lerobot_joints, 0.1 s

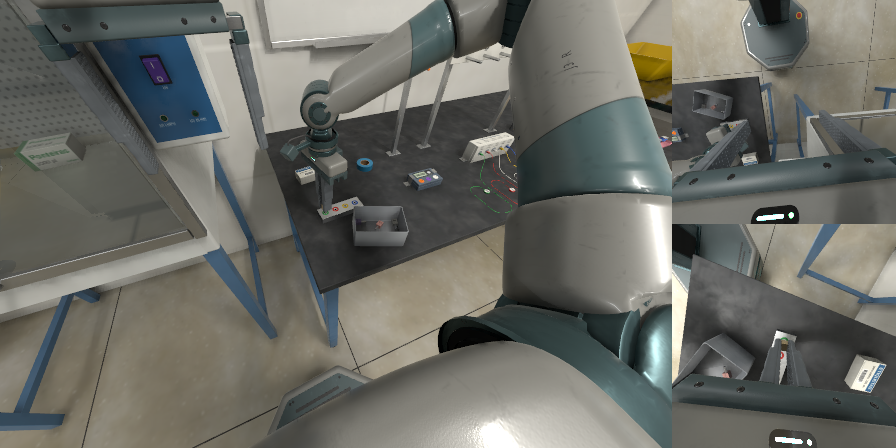R joints -55 146 48 115 110 -61 146, 543 -198 51, 0 0 -100, 99 16 0, 11. L joints 122 17 -79 102 125 -101 92, 441 4 322, 0 0 -100, 0 100 0, 128. Torso joints 577. Camera 124 -34 480, 60 -28 -75, -43 -90 0
{"right_j1.pos": -55.2, "right_j2.pos": 146.4, "right_j3.pos": 47.8, "right_j4.pos": 114.9, "right_j5.pos": 109.6, "right_j6.pos": -60.6, "right_j7.pos": 146.1, "right_grip.pos": 8, "left_j1.pos": 121.9, "left_j2.pos": 16.7, "left_j3.pos": -79.2, "left_j4.pos": 102.4, "left_j5.pos": 124.7, "left_j6.pos": -101.1, "left_j7.pos": 92.2, "left_grip.pos": 100, "t1.pos": 577.4}

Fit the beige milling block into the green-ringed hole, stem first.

{"right_j1.pos": -55.5, "right_j2.pos": 146.3, "right_j3.pos": 47.9, "right_j4.pos": 114.7, "right_j5.pos": 109.8, "right_j6.pos": -60.8, "right_j7.pos": 145.9, "right_grip.pos": 0, "left_j1.pos": 121.7, "left_j2.pos": 16.7, "left_j3.pos": -79.3, "left_j4.pos": 102.2, "left_j5.pos": 124.6, "left_j6.pos": -101.1, "left_j7.pos": 92.0, "left_grip.pos": 100, "t1.pos": 577.4}
